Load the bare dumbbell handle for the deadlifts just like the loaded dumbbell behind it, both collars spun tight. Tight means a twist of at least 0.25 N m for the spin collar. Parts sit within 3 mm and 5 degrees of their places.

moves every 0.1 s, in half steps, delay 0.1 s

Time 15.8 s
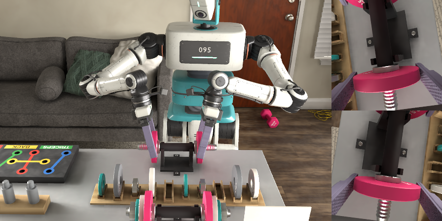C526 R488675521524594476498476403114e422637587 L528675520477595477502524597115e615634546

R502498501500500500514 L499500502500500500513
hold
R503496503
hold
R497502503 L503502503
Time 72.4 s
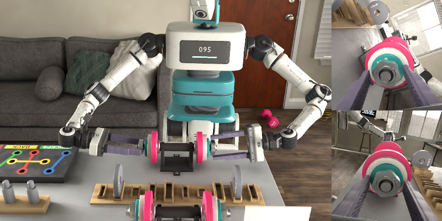C526 R477671523599514498499487401065e425650597 L540671521401514502486402516065e653645576

R499500502403486503500 L499500502596486499500
R500500500403486503500 L500500500597486497500
R500500500403486503500 L500500500597486497500
R500500500410486502480 L500500500588488497480
R500500500446492501500 L500500500552494499500
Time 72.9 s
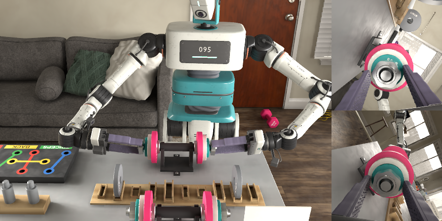C526 R477671523599514497511414450065e428654597 L540671521401514502489428431065e655640573

R500500500485498500500 L501500498515498500500
R500500500504500501500 L500500500496500499500
R500500500513502500500 L500500500485502500500
R500500500548508500500 L499500502451508502500
R500500500588512499500 L499500502414512502500e498512506
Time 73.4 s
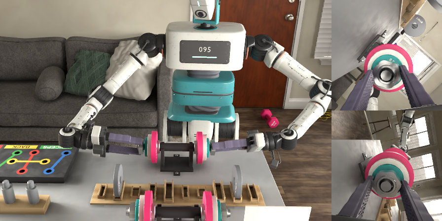C526 R477671523599513497511411456054e428654597 L540671521401513502490432427053e655639573

R500500500605514498500 L498500501396516499500
R502500499607516496500 L498500499392516497500
R502500499606516496500 L498500499392516499500
R502500499606516496500 L498500499394514500500
R502500499607516498500 L498500499394514500500
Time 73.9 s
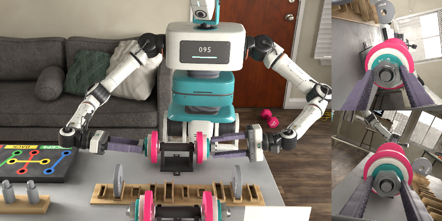C526 R477671523599514499500487401053e425651597 L540671521401514502487402517053e654644576

R501500498607518498500 L498500499393514502500
R501500498607520498500 L498500501393516504500
R499500498607520498500 L498500501393516504500
R499500496606518500500 L498500501394516504500
R499500496608518503500 L496500501395516502500
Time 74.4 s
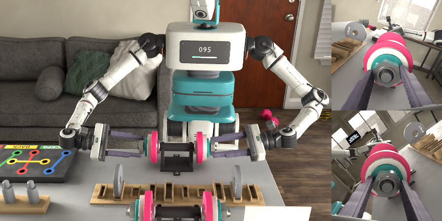C526 R477671523599512499490577437054e423648596 L540671521401515501495463593053e651651580

R501500496608518503500e482476505 L498500501393516502500e485522508
R501500498606516502500 L498500501393516502504
R501502498606516502500 L498500501393518502500
R501502498608516501500 L500500500393518502500
R501502498608516501500 L500500500393518502500
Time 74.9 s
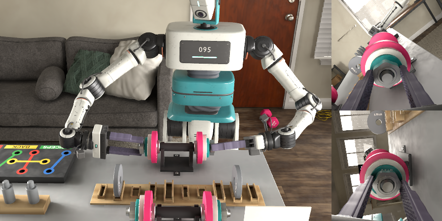C526 R477671523599513498488594533054e420643596 L539671521401513500508559580053e647658584

R501502498599514498511 L500500500400518500512
R501502498561508499500 L500500500438512498500
hold
R503502497502502501500
hold
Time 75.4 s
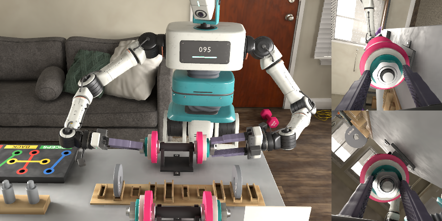C526 R477671523599514498493560580063e419641595 L539671521401513501513593534065e643663586

hold
R499500502
hold
hold
R500500500466494501500 L500500500542494498500
R500500500433490501500 L500500500584488498500e520478489
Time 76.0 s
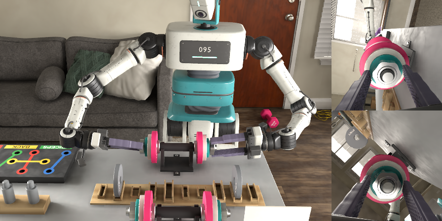C526 R478671523599514498493560580065e419641596 L539671521401513502513593535065e643662585

R500500500422490502500 L501500498599486498500
R500500500420490503500 L500500500601486498500
R500500500420488503500 L500500500601486498500
R500500500420488501500 L500500500599486498500
R500502500422488502500 L502500501599486498500
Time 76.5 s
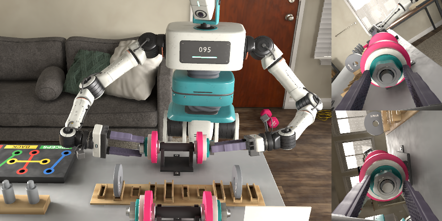C526 R477671523599514498486597521065e420643596 L539671521401514501506532595065e648657582

R500500500422488502500 L500500500599486498500
R502500501420490501500 L500500500601486498500
R500500500420490501500 L500500500601486498500
R500498500420488501500 L500500500599486498500
R500500500420488501500 L500500500599486498500e511470483
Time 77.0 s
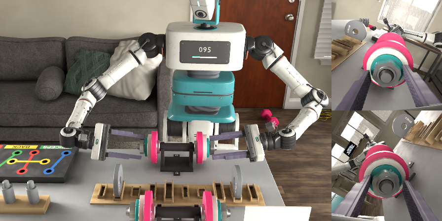C526 R478671523599514498487584448065e422647597 L539671521401514501493442581065e651651579

R500500500420488501500 L500500500601488498500
R500500500422490504500 L500500500601486498500
R500500500422490502500 L500500500599486496500
R499500502420488501500 L502500501599486496500
R500500500420488501500 L500500500599486498500
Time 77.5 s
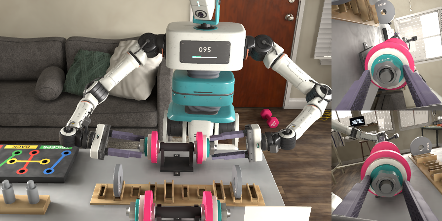C526 R477671523599514498494526404065e424650598 L539671521401514502486401499065e654644575

R500500500427490501475 L499500502592488498475
R500502500458494502500 L500500500555492497500
L501500498515498500500
R500498500502500501500 L500500500498500501500
R500498500513502500500 L500500500487502500500
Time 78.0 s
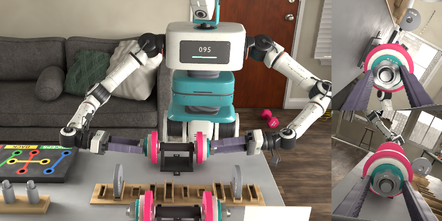C526 R477671523599514498501477403055e426652597 L539671521401514502487421441053e654640573

R501498498546508499500 L500500500452508500500
R501498498580512497500 L500500500414512502500
R502498499595514497500 L500500500398514501500
R502498499597516497500 L500500500396516499500
R503498497598520500500 L499500502396516499500
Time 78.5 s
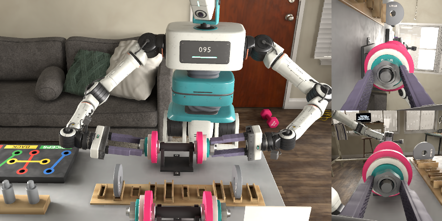C526 R477671523599514500496528404052e425650596 L539671521401512501488401491053e654645576

R501500496598520500500 L498500499396514499500
R499500496598520500500e481480509 L498500499396514499500e494514507
R499500496598518502500 L498500501396514499500
R499500496597518504500 L498500501396514500500
R499500496599518504500 L498500501397516503500
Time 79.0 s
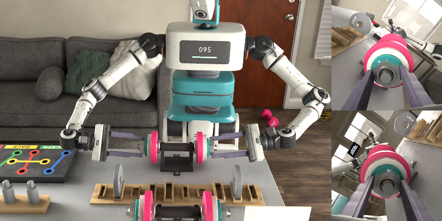C526 R478671523599512500489593466053e422646596 L539671521401515501492439579053e652650579

R499500498599516504500 L498500501397516503500
R499502498593514502500 L498500501401516504500
R499502498574512503500 L498500501422512504500
R499502498556508502500 L498500501443510502500
R499502498546506501500 L498500501452510500500
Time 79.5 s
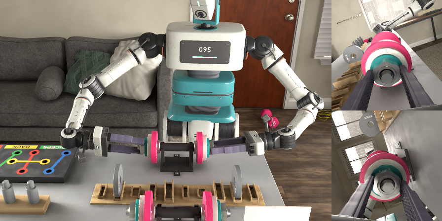C526 R478671523599513498490587549053e420642596 L539671521401514500503524597052e648657583

R499502498543506502500 L498500501454512499500
R499502498543508502500 L498500499454512499500
R499502498539506501500 L499500498454510499500
R499502498527504500500 L501500498470506497500
L500500500484504499500
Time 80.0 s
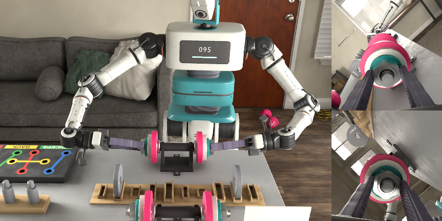C526 R478671523599513498493562578053e419641596 L538671521401513501508560580054e646660584

hold
hold
R499500502506500502519 L500500500496502499518
hold
hold
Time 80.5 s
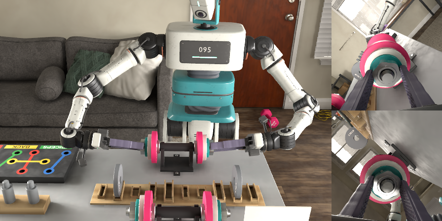C526 R478671523599514498494558581054e419641596 L538671521401513501509564576054e645660584

hold
hold
hold
R500500500500500500504 L500500500500500500504
R490498499 L511498499e509490498
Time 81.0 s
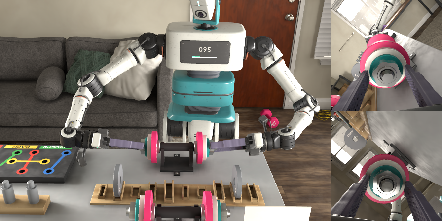C526 R478671523599514498493557582076e419640596 L538671521401514501510565575076e645660584

R479494502500500500507 L521492500500500500507
R465476504 L535476502
R456456508500500500507 L543456509500500500506
R458432515 L542432512
R467416519500500500504 L535418517500502500505
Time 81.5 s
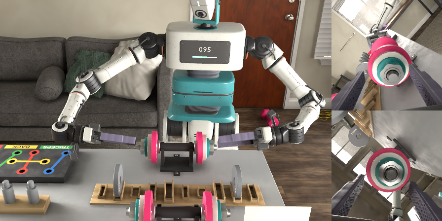C526 R470664524599514498494556582089e417637597 L547664522401514501510565575089e651656586

R474418517 L528418517
R477430514 L523428513
R483450509 L516450509
R489470507 L510470507
R497486503 L505486504
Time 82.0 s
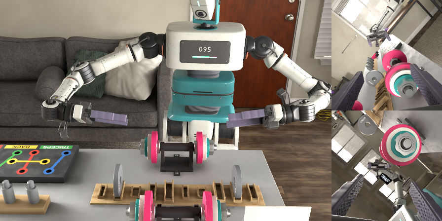C526 R463646528599515498493556582093e411629603 L553646526401514501510565575094e660646587

hold
hold
R500500500
hold
hold
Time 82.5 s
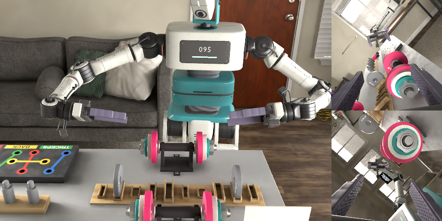C526 R463645528599514498494556582093e410628603 L553645526401514502510565575094e660645588

hold
hold
hold
hold
hold
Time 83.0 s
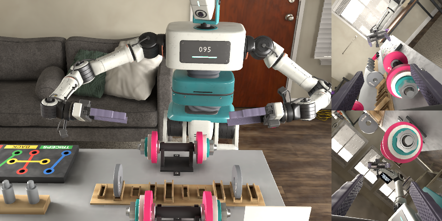C526 R463645528599514498494556582093e410628603 L553645526401514502510565575094e660646588

done
